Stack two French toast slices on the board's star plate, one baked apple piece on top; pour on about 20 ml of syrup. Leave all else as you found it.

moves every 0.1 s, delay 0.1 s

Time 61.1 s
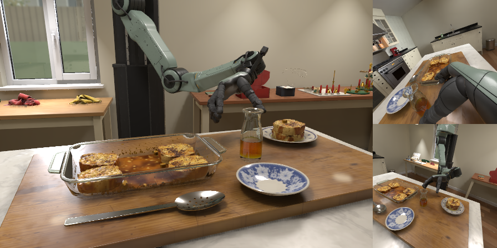C516 R537545454517558420402500479110t520491649i527621650m505620650r483621645e488536554

hold
hold
hold
hold
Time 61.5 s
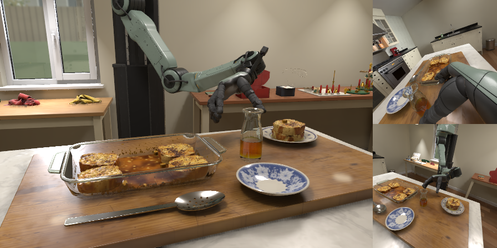C516 R537545454517558420402500479110t520491649i527621650m505620650r483621645e488536554

done
